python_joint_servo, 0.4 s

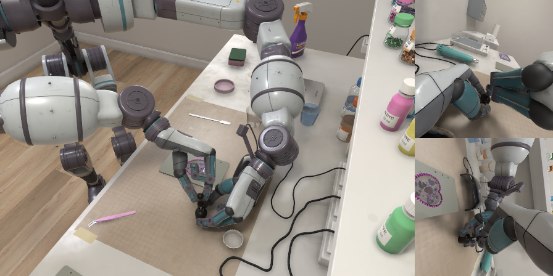R joints 130 12 -102 101 -149 52 -154, 787 245 87, 69 -10 -71, 23 97 9, 0, tips 22 45 153, 24 69 155, 9 56 78. L joints -60 120 77 85 151 -40 -17, 803 248 22, -29 -70 -65, -93 38 0, 11, tips 22 -35 153, 23 -78 155, 9 -55 79. Torso joints 276. Camera 1212 105 700, -67 25 -69, 35 94 0
right.servo_j([2.262, 0.218, -1.787, 1.767, -2.595, 0.901, -2.687])
right.gripper.move(0.000)
right.move_thumb(0.022, 0.045, 0.153)
right.move_index(0.024, 0.069, 0.155)
right.move_middle(0.009, 0.056, 0.078)
left.servo_j([-1.039, 2.100, 1.350, 1.475, 2.627, -0.701, -0.304])
left.gripper.move(0.011)
left.move_thumb(0.022, -0.035, 0.153)
left.move_index(0.023, -0.078, 0.155)
left.move_middle(0.009, -0.055, 0.079)
torso.move(0.276)

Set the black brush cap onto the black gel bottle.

right.servo_j([2.247, 0.216, -1.792, 1.764, -2.614, 0.899, -2.679])
right.move_thumb(0.024, 0.053, 0.150)
right.move_index(0.026, 0.060, 0.151)
left.servo_j([-1.039, 2.100, 1.351, 1.475, 2.627, -0.701, -0.305])
left.gripper.move(0.000)
left.move_thumb(0.024, -0.063, 0.144)
left.move_index(0.028, -0.050, 0.144)
left.move_middle(0.009, -0.056, 0.079)
